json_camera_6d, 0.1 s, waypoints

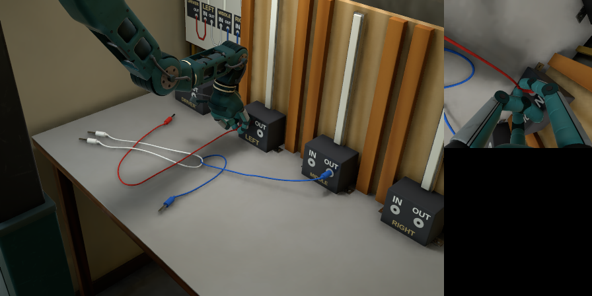R 40 -55 1449, 27 58 77, 70 -67 26, 19, tips 0 30 106, 10 6 152, -10 6 153. Base. Camera 1638, 1 -83 -56
{"arm": {"position": [0.040, -0.055, 1.449], "rotation": [-0.665, -0.462, 0.587, 0.697, -0.666, 0.264], "gripper": 0.019, "thumb": [0.000, 0.030, 0.106], "index": [0.010, 0.006, 0.152], "middle": [-0.010, 0.006, 0.153]}, "base": [0.000, 0.000, 0.000]}

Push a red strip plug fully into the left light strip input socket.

{"arm": {"position": [0.041, -0.056, 1.448], "rotation": [-0.658, -0.466, 0.592, 0.695, -0.679, 0.238], "gripper": 0.022, "thumb": [0.000, 0.029, 0.105], "index": [0.012, 0.007, 0.154], "middle": [-0.013, 0.008, 0.152]}, "base": [0.000, 0.000, -0.001]}
